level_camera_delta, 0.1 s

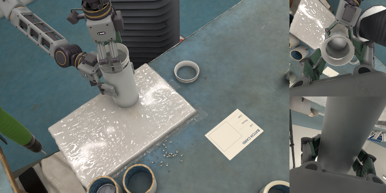R -149 630 473, 85 -1 -53, 53 -1 85, 89. L -153 515 476, 0 100 1, -8 -1 100, 88. Camera 742, -10 84 54, 99 12 0

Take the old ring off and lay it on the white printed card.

R500500500500500500490 L524487490500504500491
